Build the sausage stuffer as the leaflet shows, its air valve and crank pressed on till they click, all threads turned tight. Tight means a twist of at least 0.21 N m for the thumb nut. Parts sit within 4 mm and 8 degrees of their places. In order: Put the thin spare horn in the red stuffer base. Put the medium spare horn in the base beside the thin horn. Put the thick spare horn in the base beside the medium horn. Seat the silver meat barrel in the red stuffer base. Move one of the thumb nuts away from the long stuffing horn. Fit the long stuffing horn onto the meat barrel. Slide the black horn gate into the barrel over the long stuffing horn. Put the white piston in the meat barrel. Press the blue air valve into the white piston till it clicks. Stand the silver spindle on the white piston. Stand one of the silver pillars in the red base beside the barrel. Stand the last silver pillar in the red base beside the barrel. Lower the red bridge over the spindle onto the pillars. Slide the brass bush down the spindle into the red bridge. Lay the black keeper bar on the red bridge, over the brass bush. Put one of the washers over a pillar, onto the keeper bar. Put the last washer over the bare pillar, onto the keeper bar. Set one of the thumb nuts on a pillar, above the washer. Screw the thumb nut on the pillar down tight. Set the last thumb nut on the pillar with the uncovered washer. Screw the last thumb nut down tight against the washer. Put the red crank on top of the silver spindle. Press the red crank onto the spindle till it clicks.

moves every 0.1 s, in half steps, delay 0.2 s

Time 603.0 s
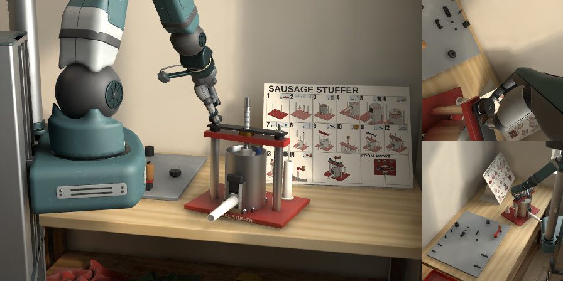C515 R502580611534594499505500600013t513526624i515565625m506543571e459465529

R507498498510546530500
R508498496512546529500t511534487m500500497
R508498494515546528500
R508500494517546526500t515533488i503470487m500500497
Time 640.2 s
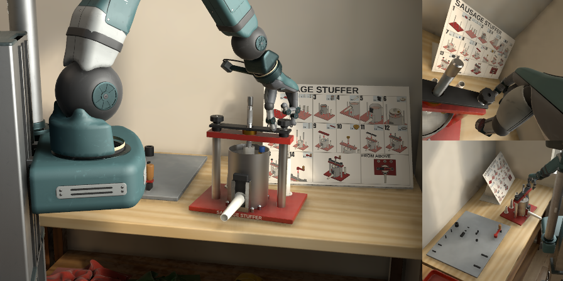C515 R542579592506600506576492565033t515515624i515582626m506543574e472468527

R481500480i501494499
R479500487i501495500
R476500495500496500500
R477500501
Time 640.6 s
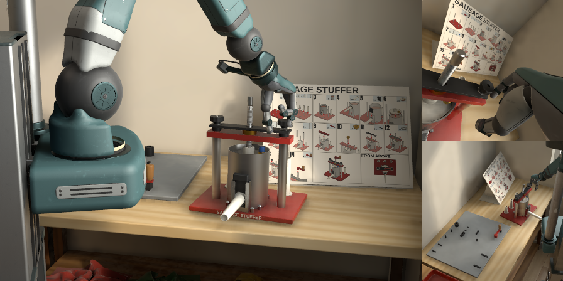C515 R539579587506600506577491563030t515515624i515576625m506543574e469466524

R477500507500494500500i500501500
R479500512500494500500i500502500
R484500518500494500500i500503500
R488500524500494500500
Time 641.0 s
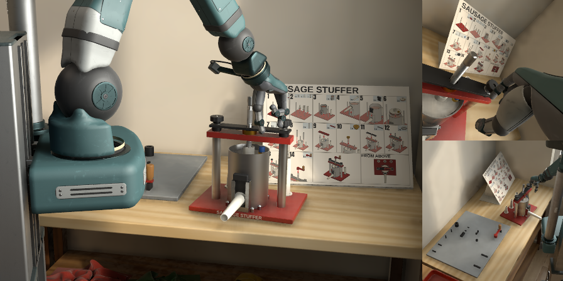C515 R535579588507600506575491566029t515515624i516575625m506543574e467465523

R496500528i500504501
R502502528500496500500i499505501
R508502528i499506501
R514502523500498500500i499507500
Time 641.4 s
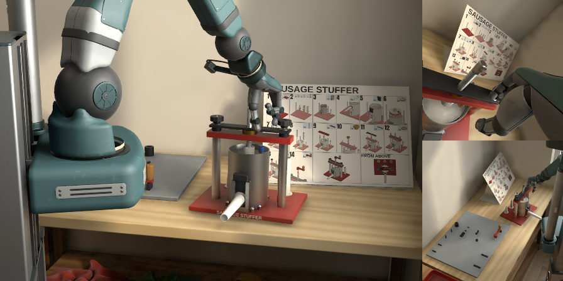C515 R533579592506600506572491568029t515515624i516575625m506543574e467466524

R521500519
R525500514500502500500i499507500
R527500506i498506500
R526500498500504500500
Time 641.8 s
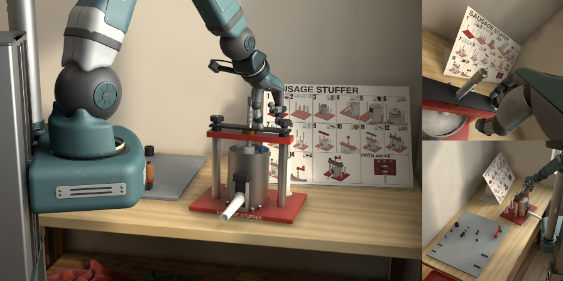C515 R535579597506600506571491569030t515515624i516578625m506543574e469467527

R524500491500506500500
R521500488500506500500i500499500
Ri500497500
R506500495500502500500
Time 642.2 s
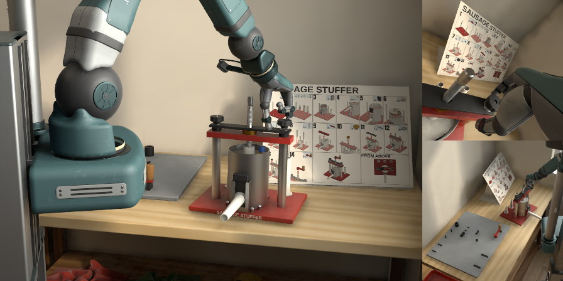C515 R540579596506600506574491567033t515515624i514583625m506543574e471468528

Ri501496500
Ri501496500
R501500496i501496500
R503498490500502500500i501495499
R504498480500504500500
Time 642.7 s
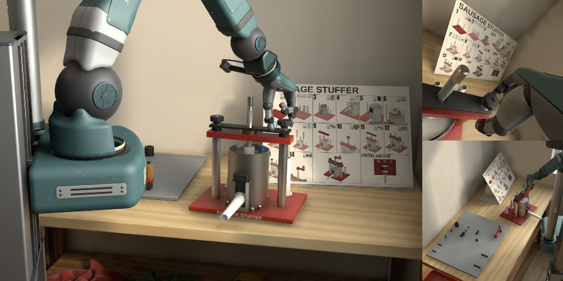C515 R541579596506600506574491566032t515515624i515581626m506543574e472468528

R502498473500504500500
R498498472500504500500i500494500
R491500474i500493500
R484500476500502500500i500492500
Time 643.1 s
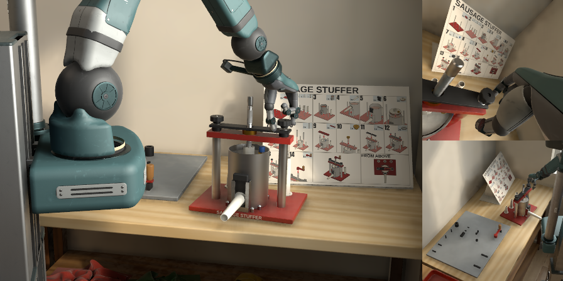C515 R542579592507600506576491565032t515515624i515582625m506543574e472468527

R479500479
R478500485i501493500
R475500494500496500500
R477500501i501501500
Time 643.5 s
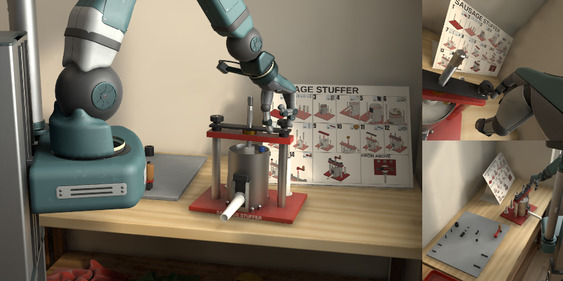C515 R539579588507600506577491563029t515515624i515576625m506543574e469466524

R479500508500494500500i500504500
R479500512500494500500
R483500520500494500500i500504500
R488502524499494502500i500504500
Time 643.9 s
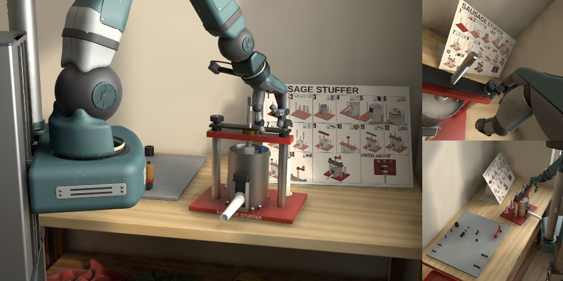C515 R535579588507600506575491566029t515515624i515575625m506543574e467465523

R496502528
R502502528500496500500i500506501
R508502528500496500500
R513502525i499508501
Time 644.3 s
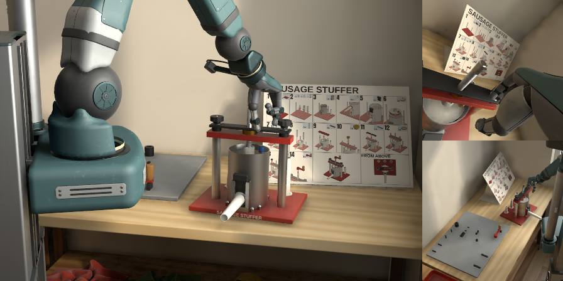C515 R533579592506600506573491568029t515515624i516575625m506543574e467466524

R519500520
R523500513500502500500
R525498506
R525500499500504500500
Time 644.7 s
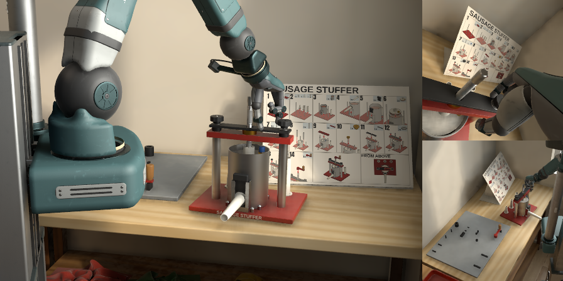C515 R535579597506600506571491569032t515515624i515581626m506543574e469467527

R523500493500506500500i500499499
R521500486500506500500i500497499
R517500480500506500500i500496499
R512500476500506500500i500496500
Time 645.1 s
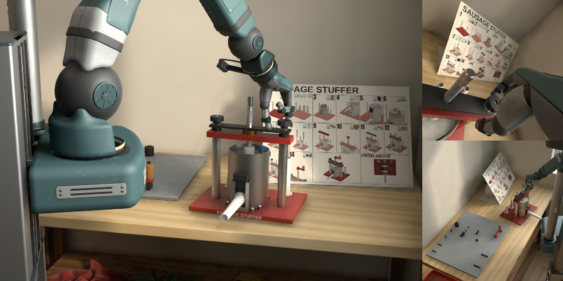C515 R540579597506600506573492568033t515515624i515582626m506543574e471468528

R504500472i500495500
R498500472500504500500
R492500472i501494500
R486500477500502500500i501493500
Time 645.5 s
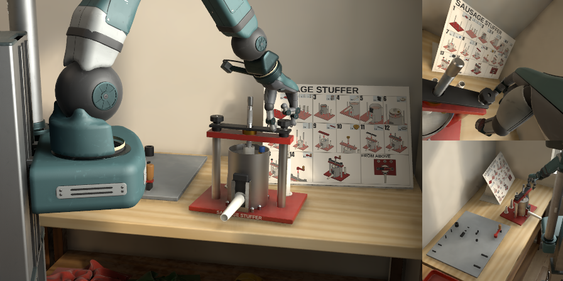C515 R542579592506600506576492565032t515515624i515582625m506543574e472468527

R481500481i501493500
R477500487i501493500
R475502492500496500500
R475500501
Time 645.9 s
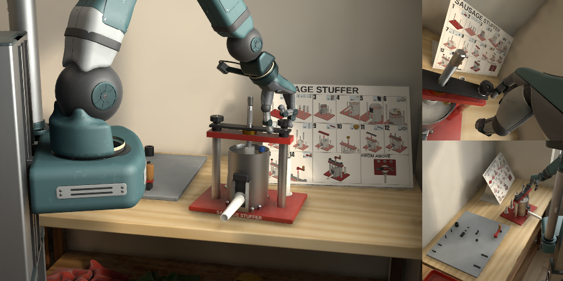C515 R539579588506600506577491563031t515515624i515578625m506543574e469466525

R477500507500494500500
R479500514500494500500i500503500
R484500518500494500500i500504500
R488500524500494500500
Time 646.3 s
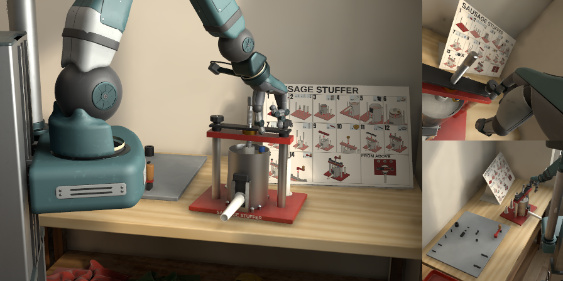C515 R535579588507600506575491566028t515515624i516574625m506543574e467465523

R494500527500494500500i500505500
R501502530i499506500
R509502526500498500500
R514500523i499507500
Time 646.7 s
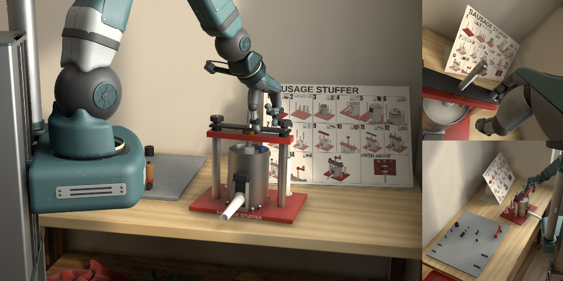C515 R533579592507600506572491568029t515515624i516575625m506543574e467466525

R519500519
R523500513i499506500
R525500506500502500500i499505501
R525500499500504500500i499503501
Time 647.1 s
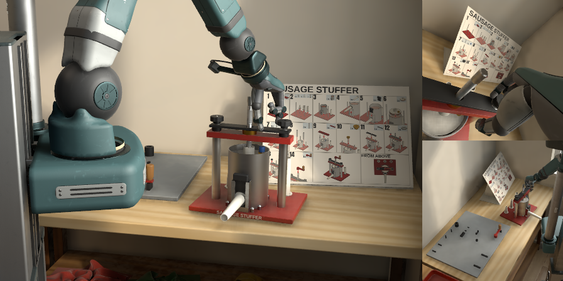C515 R535580597506600506571491569030t515515624i516578625m506543574e469467527

R523500493500506500500
R521500488500506500500i500497500
R512500489i501496499
Ri501496499
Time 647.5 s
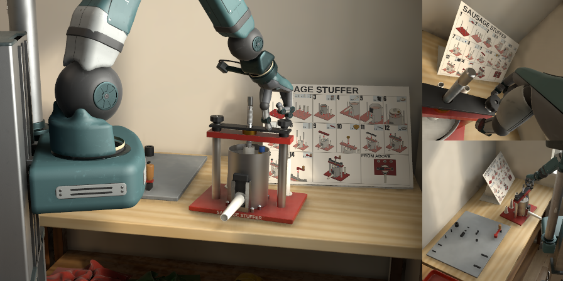C515 R540580597506600506573491567033t515515624i515583626m506543574e472468529

Ri500496499
Ri500496500
R501498496i500495500
R505498489500502500500
R507496479500504500500i500494500
R504496472500506500500
